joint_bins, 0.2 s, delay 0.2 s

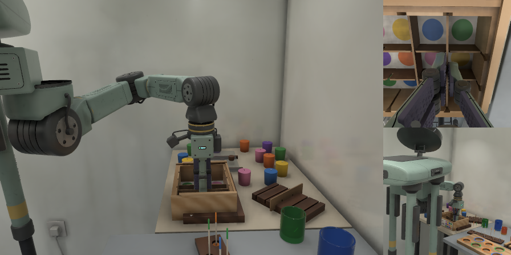R joints -52 98 81 132 78 91 122, 563 -92 60, 0 0 -100, -40 -92 0, 2. Torso joints 619. Base. Camera 301 -653 386, 37 89 -26, 92 -40 -4

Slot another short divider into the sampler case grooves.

128 128 128 128 128 128 128 28 128 128 128 128
